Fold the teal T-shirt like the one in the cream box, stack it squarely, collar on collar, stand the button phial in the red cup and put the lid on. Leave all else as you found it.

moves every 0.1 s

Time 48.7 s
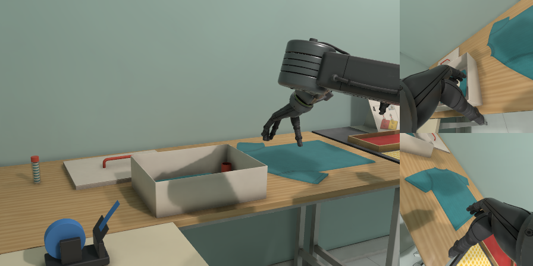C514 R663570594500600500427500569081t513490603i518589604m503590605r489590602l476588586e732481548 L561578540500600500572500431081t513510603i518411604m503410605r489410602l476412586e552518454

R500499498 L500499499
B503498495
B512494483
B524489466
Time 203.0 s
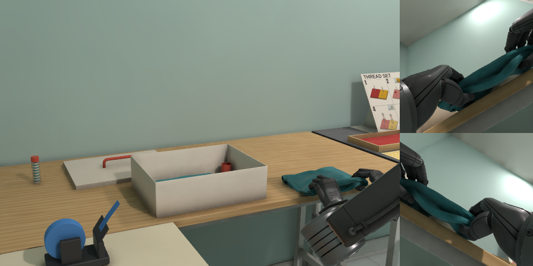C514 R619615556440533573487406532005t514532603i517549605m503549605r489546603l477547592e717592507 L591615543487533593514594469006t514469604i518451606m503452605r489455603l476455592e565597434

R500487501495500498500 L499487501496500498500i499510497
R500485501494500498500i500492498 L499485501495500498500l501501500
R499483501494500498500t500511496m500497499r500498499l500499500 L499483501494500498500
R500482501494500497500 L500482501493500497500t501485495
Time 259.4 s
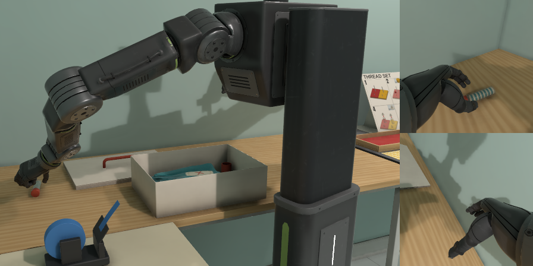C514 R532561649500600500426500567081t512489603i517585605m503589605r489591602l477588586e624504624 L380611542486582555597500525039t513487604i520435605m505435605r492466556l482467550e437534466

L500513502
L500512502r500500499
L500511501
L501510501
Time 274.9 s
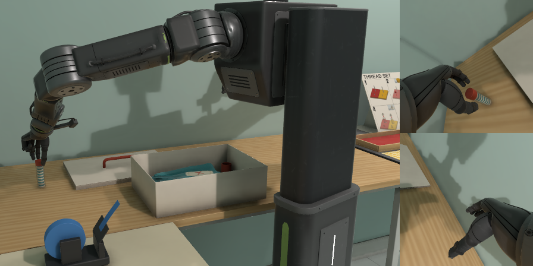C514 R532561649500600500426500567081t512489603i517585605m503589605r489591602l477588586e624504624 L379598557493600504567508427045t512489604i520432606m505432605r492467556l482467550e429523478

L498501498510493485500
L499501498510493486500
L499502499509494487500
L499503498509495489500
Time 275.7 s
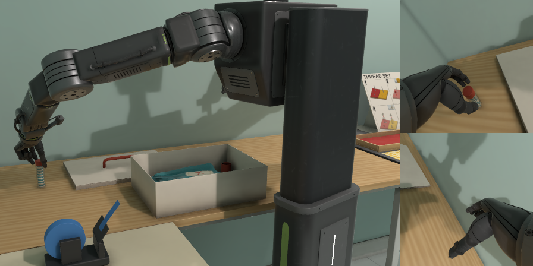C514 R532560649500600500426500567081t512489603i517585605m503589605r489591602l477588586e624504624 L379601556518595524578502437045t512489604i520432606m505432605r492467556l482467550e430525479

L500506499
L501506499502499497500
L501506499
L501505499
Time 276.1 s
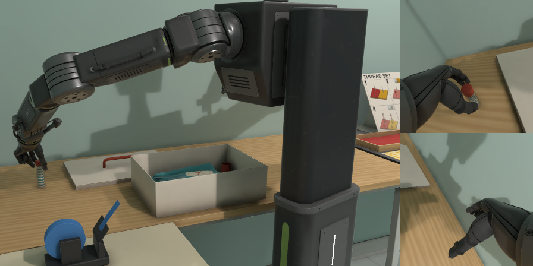C514 R532561649500600500426500567081t512489603i517585605m503589605r489591602l477588586e624504624 L379603556521594527578500438045t512489604i520432606m505432605r492467556l482467550e430527480

hold
L501501500
hold
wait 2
Lt500494500i500505500m500505500
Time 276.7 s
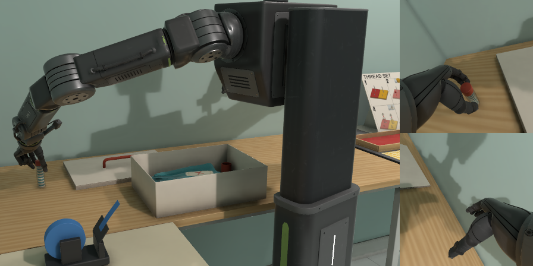C514 R532561649500600500426500567081t512489603i517585605m503589605r489591602l477588586e624504624 L379604556521594527578500438045t512489604i520432606m505432605r492467556l482467550e430528480

hold
Li500505500m500505500
Lt500496500i500506500m500505500
Lt500496500i500506500m500505500
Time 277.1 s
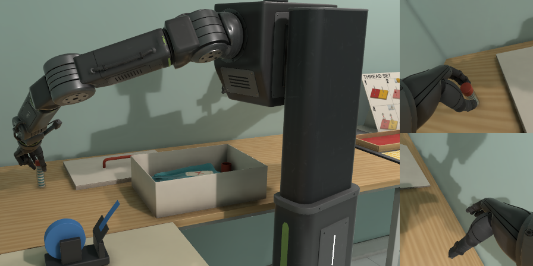C514 R532561649500600500426500567081t512489603i517585605m503589605r489591602l477588586e624504624 L379604557521594527578500438032t512483605i520439606m505438605r492467556l482467550e430528480

Lt500496500i500506500m500505500
Lt500496500i500507500m500505500
Lt500496500i500507500m500505500
Lt500495500i500507500m500505500
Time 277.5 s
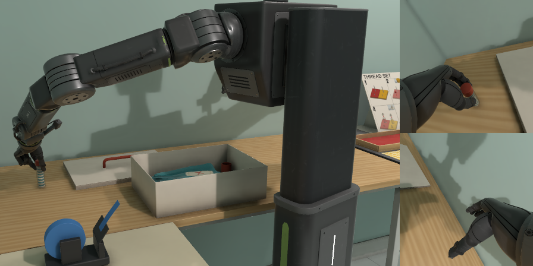C514 R532561649500600500426500567081t512489603i517585605m503589605r489591602l477588586e624504624 L379604557521594527578500438021t512479605i520447606m505444605r492467556l482467550e430528480

Lt501500500i500502499m500505500
Lt501497500i499503499m500501500
Lt501492498i499505499m500502499r500499499l500500499
Lt501488497i499506498m500503498r500500497l500500498
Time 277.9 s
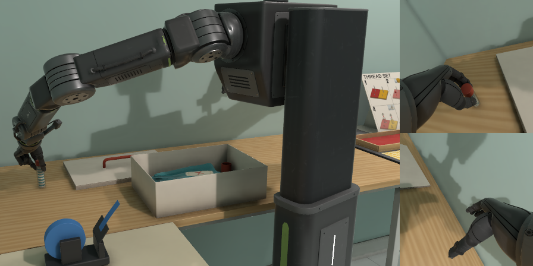C514 R532561649500600500426500567081t512489603i517585605m503589605r489591602l477588586e624504624 L379604557521594527578500438019t513479605i520448606m506446606r492466555l482467550e430528480

hold
Lt500489497i499507498m500505498r500500498l501500498
Lr500500498l501500498
Lr500500498
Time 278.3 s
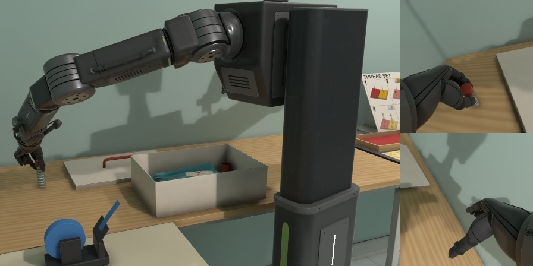C514 R532561649500600500426500567081t512489603i517585605m503589605r489591602l477588586e624504624 L379604557521594527578500438018t512478604i521449606m506446605r492466552l483467547e430528480

hold
Lt502489498r500500498l500500498
hold
hold
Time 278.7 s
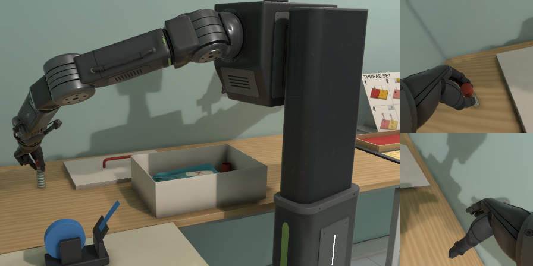C514 R532561649500600500426500567081t512489603i517585605m503589605r489591602l477588586e624504624 L379604557521594527578500438018t512478605i521449606m506446605r492467550l483467545e430528480

Lr500499498l500499499
hold
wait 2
L501498499t502489497r499499499l500499499
hold
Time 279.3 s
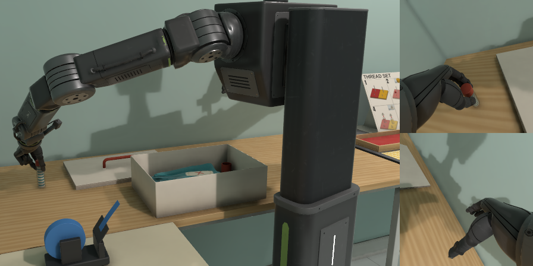C514 R532561649500600500426500567081t512489603i517585605m503589605r489591602l477588586e624504624 L379604557521594527578500438018t512478605i521449606m506447605r492465548l482466544e430528480

L501497499
L501496499
L501495500
L501495500
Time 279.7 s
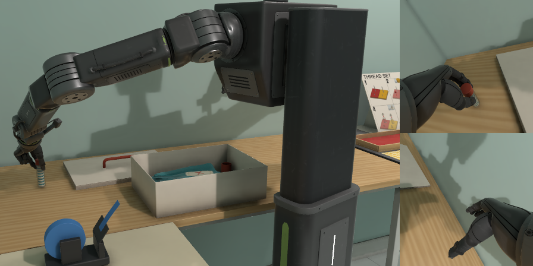C514 R532561649500600500426500567081t512489603i517585605m503589605r489591602l477588586e624504624 L379603556521594527578500438018t512478605i521449606m506447605r491465548l482465543e430527480

L501495499
L501495499
L501495499
hold
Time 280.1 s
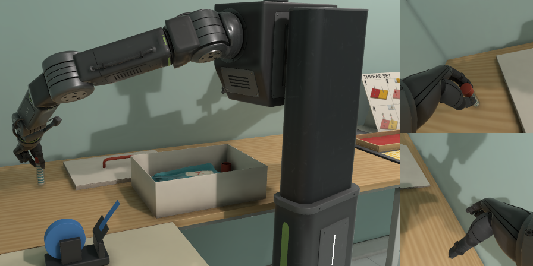C514 R532561649500600500426500567081t512489603i517585605m503589605r489591602l477588586e624504624 L378601556521594527578500438018t512478605i521449606m506447605r491465548l482465543e430526479

hold
hold
L501495500
L501491500
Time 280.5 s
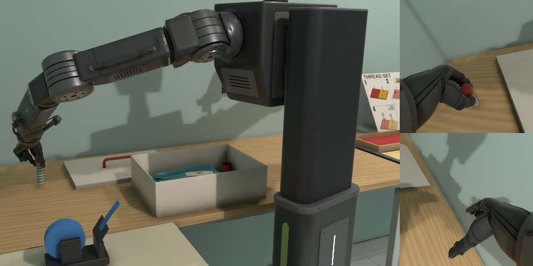C514 R532561649500600500426500567081t512489603i517585605m503589605r489591602l477588586e624504624 L379601557521594527578500438018t512478605i521449606m506447605r491465548l482465543e430526479

L501487500
L502484499
L502482499
L503481500
